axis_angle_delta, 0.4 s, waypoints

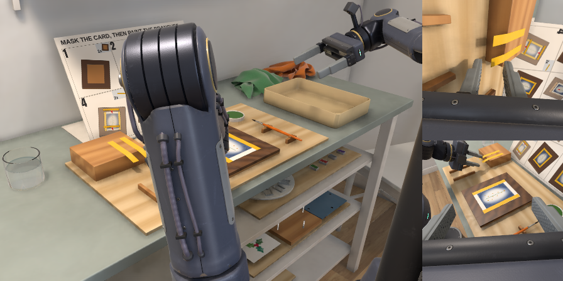R 529 -260 222, 11 91 -41, 99 -12 0, 110. L 515 158 58, 80 27 -54, 51 18 84, 30. Base. Camera -265 373 506, 81 -37 -45, -41 -91 3

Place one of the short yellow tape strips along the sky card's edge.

right position: 0.0 0.0 0.0
left position: 2.4 0.7 -0.2; rotation: 0.59 -0.65 -0.48 1.0
base: 0.0 0.0 0.0
